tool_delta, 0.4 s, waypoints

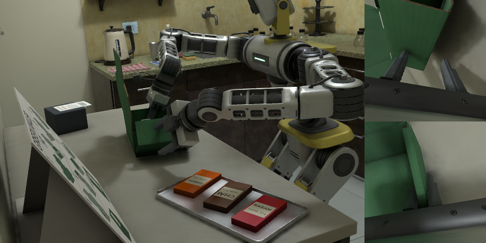R -148 427 1356, -44 89 -9, -22 -1 97, 10. L -81 378 1070, -62 55 56, 15 78 -61, 60. Base. Camera 447, -2 30 95, 100 7 0

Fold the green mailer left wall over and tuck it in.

R498499506500501500499 L511470521501500499497 B500500500
